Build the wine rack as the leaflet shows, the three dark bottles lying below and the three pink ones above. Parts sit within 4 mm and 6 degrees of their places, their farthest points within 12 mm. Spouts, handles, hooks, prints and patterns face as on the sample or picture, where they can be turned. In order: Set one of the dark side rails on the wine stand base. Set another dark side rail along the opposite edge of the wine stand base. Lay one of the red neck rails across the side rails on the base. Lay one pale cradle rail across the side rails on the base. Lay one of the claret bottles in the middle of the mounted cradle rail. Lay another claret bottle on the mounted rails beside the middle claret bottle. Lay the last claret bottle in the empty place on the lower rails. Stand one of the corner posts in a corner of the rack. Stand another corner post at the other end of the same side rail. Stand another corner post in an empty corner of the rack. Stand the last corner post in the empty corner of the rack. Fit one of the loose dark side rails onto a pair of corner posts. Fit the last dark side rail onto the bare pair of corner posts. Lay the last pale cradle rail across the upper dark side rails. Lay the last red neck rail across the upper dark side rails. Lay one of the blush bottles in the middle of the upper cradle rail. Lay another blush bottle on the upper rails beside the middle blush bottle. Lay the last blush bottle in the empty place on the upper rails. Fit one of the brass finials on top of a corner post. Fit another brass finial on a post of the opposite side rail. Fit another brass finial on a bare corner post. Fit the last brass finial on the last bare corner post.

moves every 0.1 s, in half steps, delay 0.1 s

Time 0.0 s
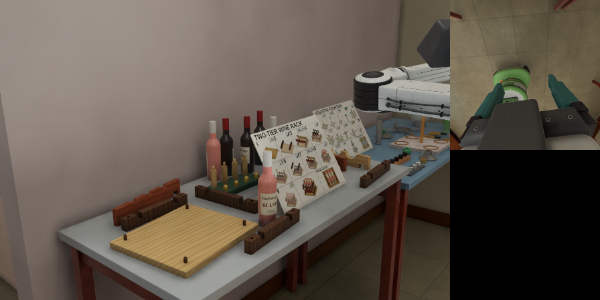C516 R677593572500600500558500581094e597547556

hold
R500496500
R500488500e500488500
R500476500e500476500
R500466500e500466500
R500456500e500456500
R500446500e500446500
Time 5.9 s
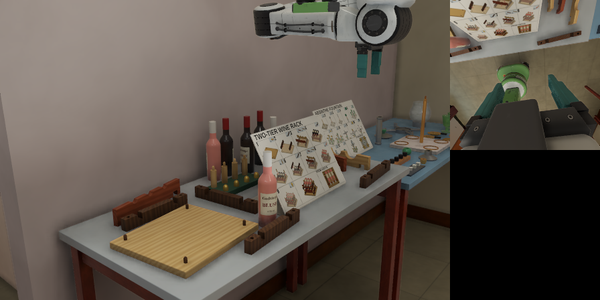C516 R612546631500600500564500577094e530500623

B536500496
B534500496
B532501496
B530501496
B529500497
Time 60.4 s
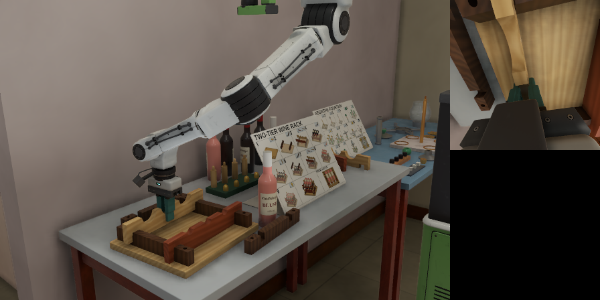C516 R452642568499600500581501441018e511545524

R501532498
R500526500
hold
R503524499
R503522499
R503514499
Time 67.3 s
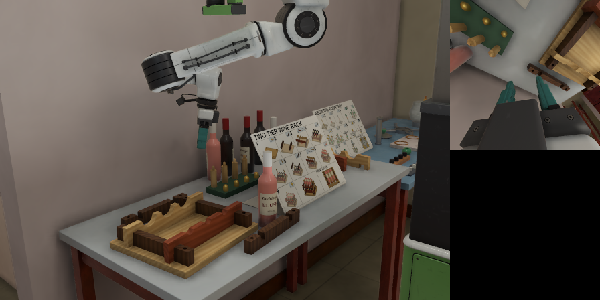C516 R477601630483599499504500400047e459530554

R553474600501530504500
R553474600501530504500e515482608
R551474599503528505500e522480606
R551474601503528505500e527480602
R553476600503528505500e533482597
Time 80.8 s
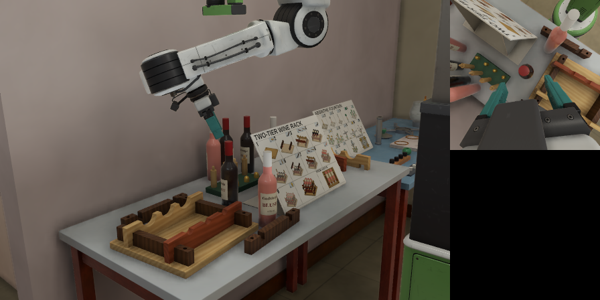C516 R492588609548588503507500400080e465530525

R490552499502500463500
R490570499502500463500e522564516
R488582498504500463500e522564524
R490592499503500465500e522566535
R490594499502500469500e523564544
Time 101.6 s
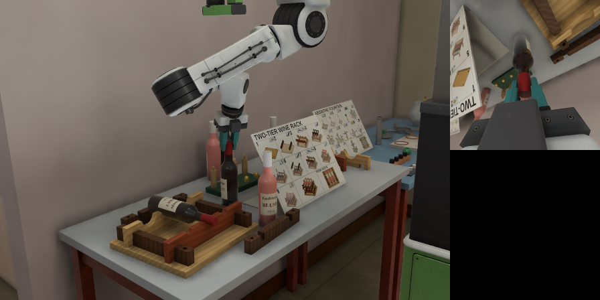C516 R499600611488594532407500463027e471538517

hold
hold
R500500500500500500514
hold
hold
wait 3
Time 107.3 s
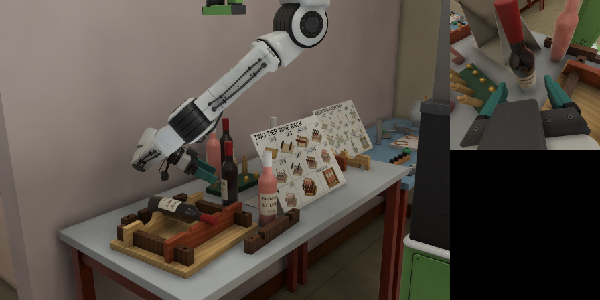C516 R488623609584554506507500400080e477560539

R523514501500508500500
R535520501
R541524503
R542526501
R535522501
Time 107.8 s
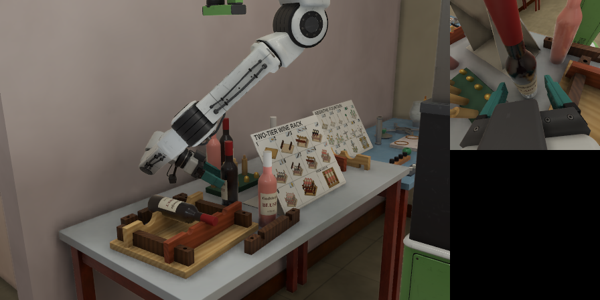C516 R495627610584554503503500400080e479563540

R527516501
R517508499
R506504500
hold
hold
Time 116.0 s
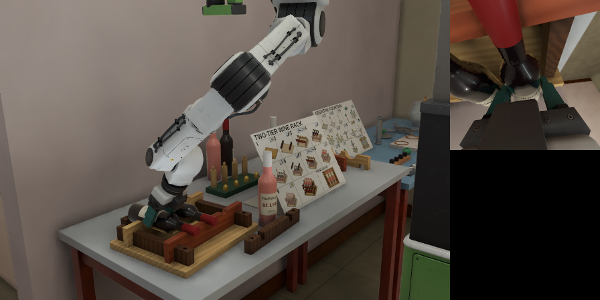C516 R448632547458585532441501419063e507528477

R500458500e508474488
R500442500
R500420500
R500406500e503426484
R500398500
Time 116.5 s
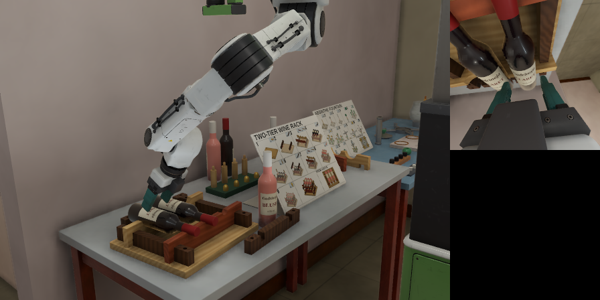C516 R448618547457585532441501419063e508519474

R502396501
R500396500
R500400500e509410499
R499414502e510422501
R500432500
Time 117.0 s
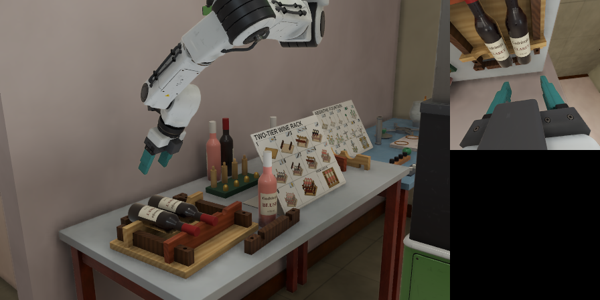C516 R448590547457585532441501419063e510492472

R499452502
R499468502
R500484500
hold
hold
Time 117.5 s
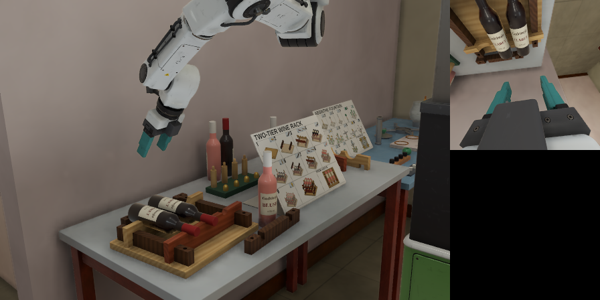C516 R448582547458585532441501419063e511484473

hold
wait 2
B499496500
B498488500
R501498503 B497480500
B495472500
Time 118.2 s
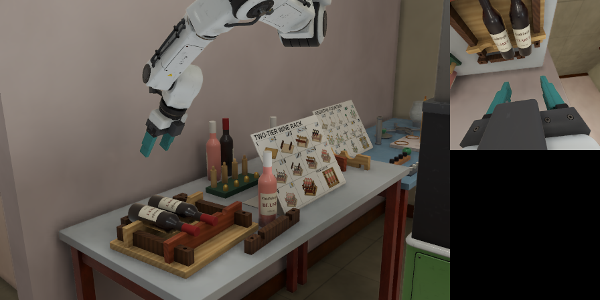C516 R452583550458585532441501419063e514484476

B494465501
B493459501
B492454500
B491449500
B490445501
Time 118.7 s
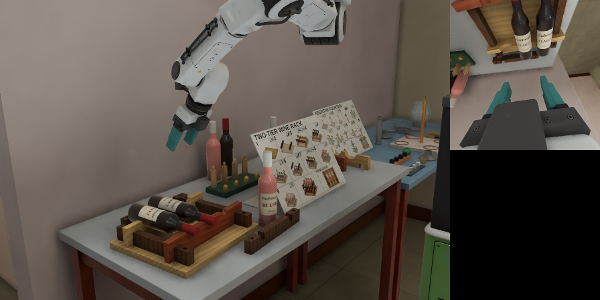C516 R470582565457585532441501419063e533484491

B490443501
B490442500
B490442500
B491444501
B491446501
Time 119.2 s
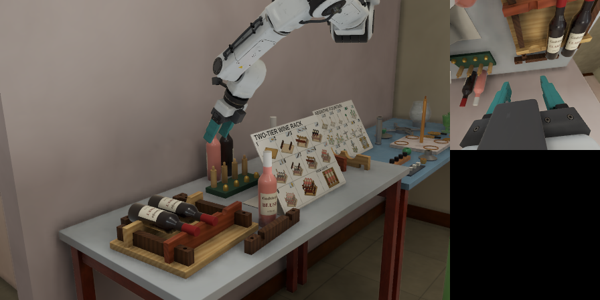C516 R494582584457585532441501419063e557484510

B491450500
B492455500
B493461501
B495468501
B496475500
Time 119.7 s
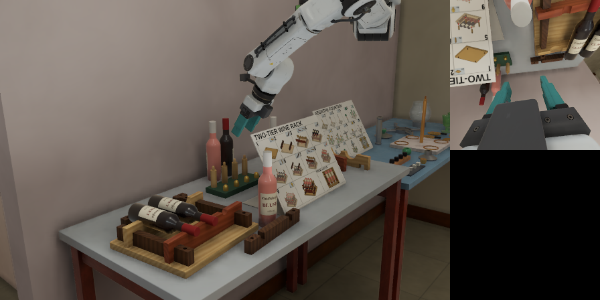C516 R513582598457585531442501419063e576484525

B497483500
B498491500
hold
hold
hold
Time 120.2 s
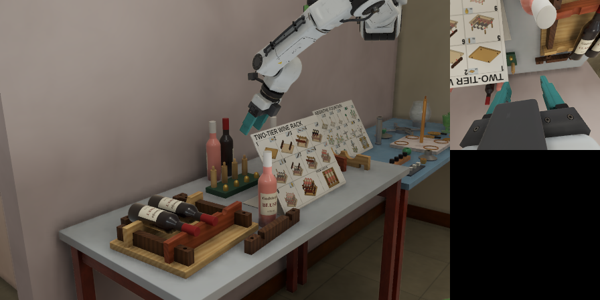C516 R516582601457585532442501419063e580484528

hold
R501498511500498500507
R499496523501494503500
R496494543503488505500
R493494559503480505500
R490492579504474508500
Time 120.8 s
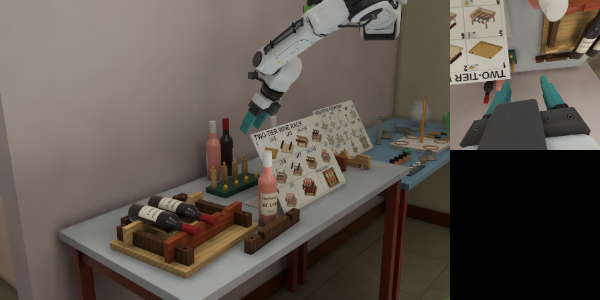C516 R516582608454583530447501415066e577493528

R487492593505470510500
R487494601504466512500
R488496604504466512500e405614580
R489500606504466514500
R490502604502466513500
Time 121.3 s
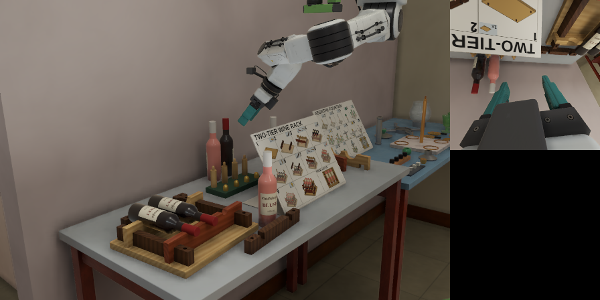C516 R512580632440578518472501404070e556521543

R490504604500466513500
R489504602500464513500
R489506602500464513500
R491506602500466513500
R492504603498466512500
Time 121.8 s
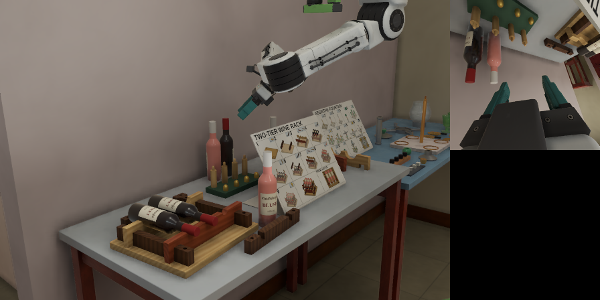C516 R509582659429570498503500400070e535538582

R493504601497466514500
R493508601495468513500e466466670
R493508601496468511500e466418676
R492508599496468511500e488424673
R496522594496470511500e516460658
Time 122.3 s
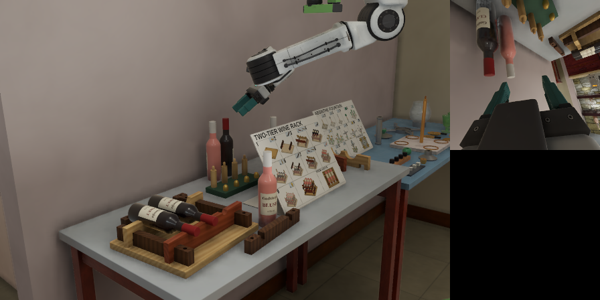C516 R507583683426562476530499405070e528533618

R498542580497474509500e531480637
R496558566497478508500e542490620
R496574549498484506500e546504600
R499588535499490504500e548528576
R499600523499494502500e550550553
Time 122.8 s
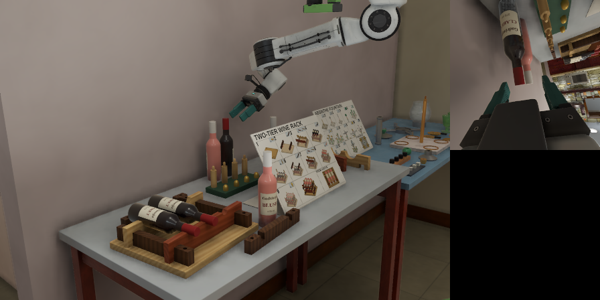C516 R506598703428555457552500414070e540530657

R499600515500496500500
R499588508
R500572506500498500500
R500552506
R501534504
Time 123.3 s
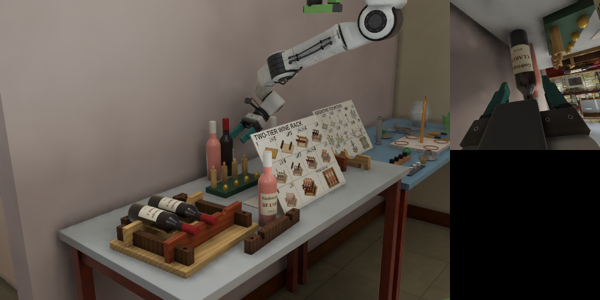C516 R506619707430554454555500416070e550541664

hold
R500504500
hold
hold
hold
R499498497500504500500
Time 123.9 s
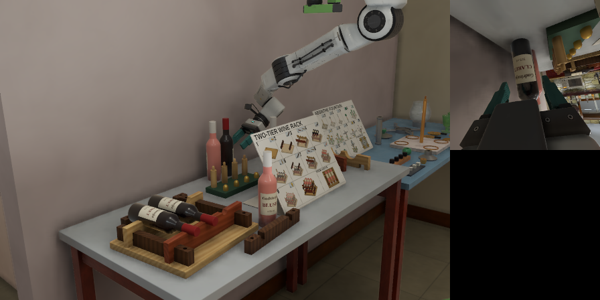C516 R506623707430554454555500416070e553543666

R498500493502510501500
R496502488502516501500
R492506487500518500500
R484512486500512500500
R477516486500506500500
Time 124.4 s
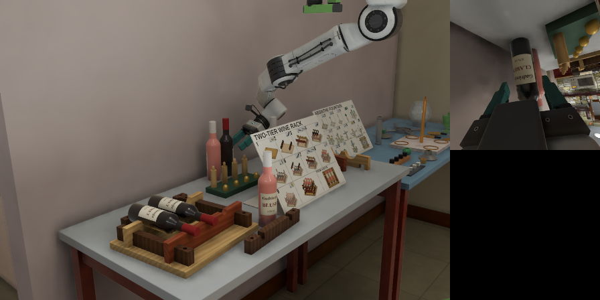C516 R504625705425554463545500411070e548543659

R471520486
R471520486
R473520487
R477518488
R482514490
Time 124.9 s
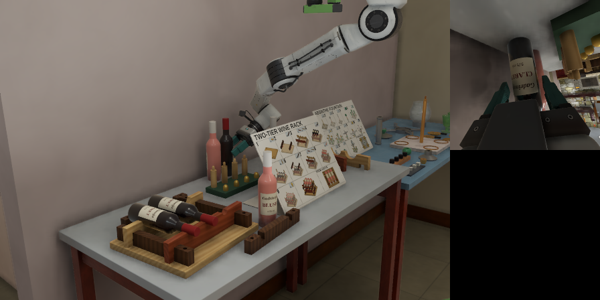C516 R497630701425554463544500410070e548546658

R487508494
hold
R498500499
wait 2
R500498500500500500460
R500498500500500500460
R500500500500500500460
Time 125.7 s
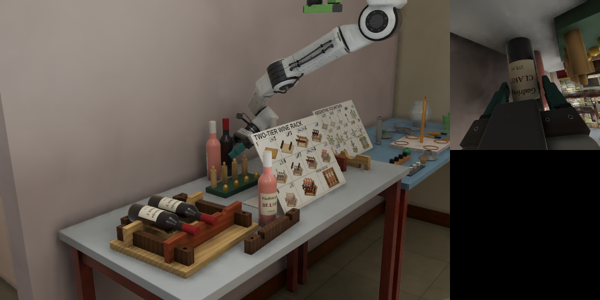C516 R495631700424554463544500410070e548546658

hold
R502500501500500500460
R502498501500500500460
R500498500500500500490
R500498500500500500490
R500498500500500500490
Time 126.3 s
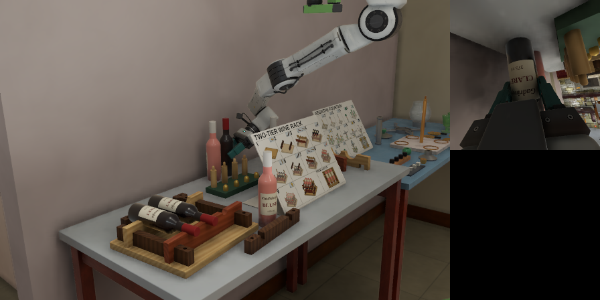C516 R495631700425554463544500410057e548546658

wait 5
R501488498
R503474497503498499500
R504450493504492495500e468464483
R505430491504490493500
R508410488508486490500
R510398482510482489500
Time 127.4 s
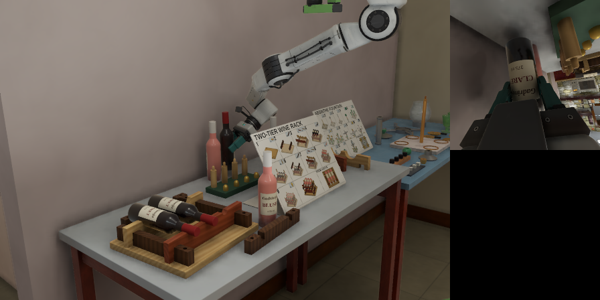C516 R496620699429559461548501412057e540537651

R511390480511480487500
R510394478511478487500
R511406474513478487500
R510422470515476486500e472458452
R509440467518474485500e476460454
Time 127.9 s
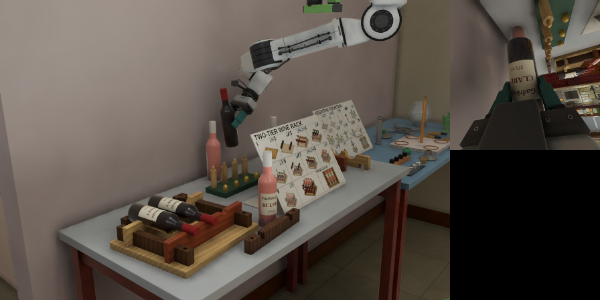C516 R499595693444571457564504423057e530525639

R508456465520472486500e478460452
R508474458522472486500e480466447
R505486455523470489500e483478437
R503494453525470489500e488496430
R502498452524470491500
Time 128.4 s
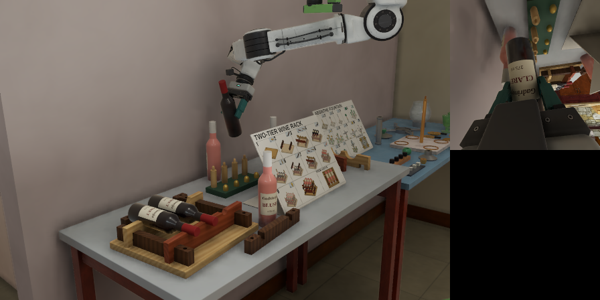C516 R501588684462584460580508440057e526518627

R501500448524470491500
R498502444523470493500
R495504441525470496500
R493506441527470496500
R490510437526472498500
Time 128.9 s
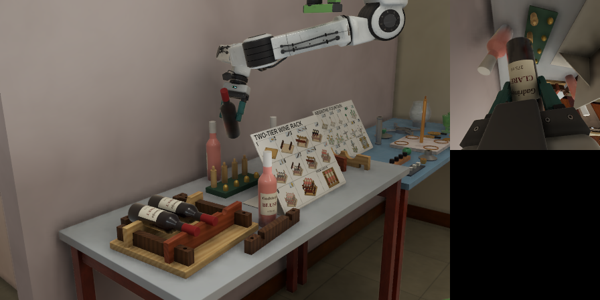C516 R500589669478594474594513469057e527525600

R488516435525472500500
R487522432525470502500e531528409
R484526429525470502500
R481530426524470504500e551546412
R480530423523470506500e561554415
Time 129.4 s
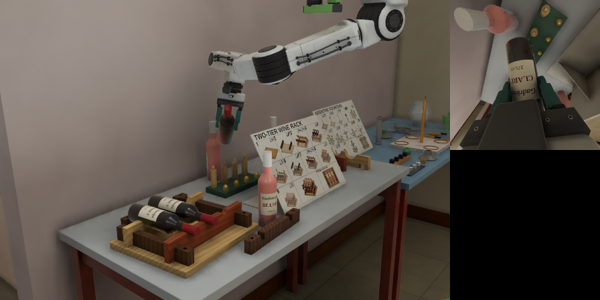C516 R496595651482598492598518499057e536534576

R476530420523470508500e565548421
R475530418523470508500e568542424
R474530415523470508500e571538429
R471530412522470510500e574538437
R468528407521470513500e576536443
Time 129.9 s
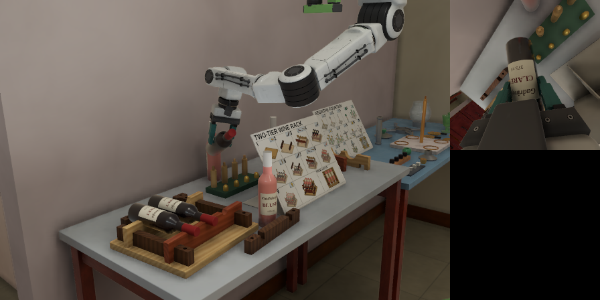C516 R490604630476597507593521529057e554546557

R469528405521470513500e577536452
R468528402519470513500e574536462
R464526401518470515500e571534471
R462526400518470517500e567532478
R463528399518470517500e560530486
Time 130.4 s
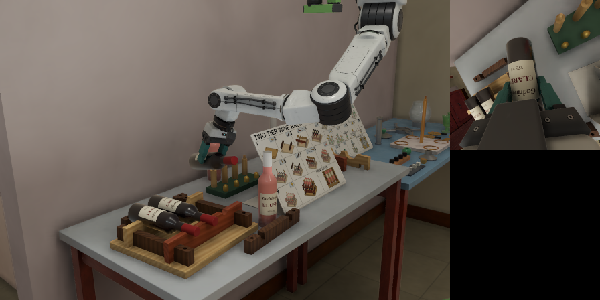C516 R481613605461591515579524557057e573555548

R466534402516472516500e551530494
R468540409512474515500e539530503
R473540425511480512500e527526507
R479538444507484511500e516522510
R487530464504490508500
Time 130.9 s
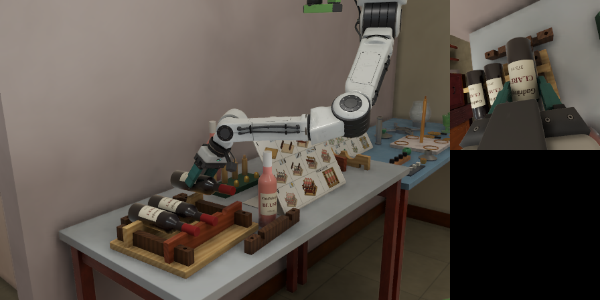C516 R472623582447583516561524576057e582562549

R494522481503494503500
R496508492
hold
hold
R502496501499500502500
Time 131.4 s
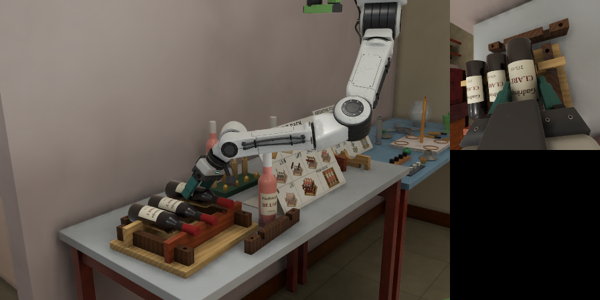C516 R471627578444582515557524579057e583564550

hold
hold
R500498500
R500500500
R499502502
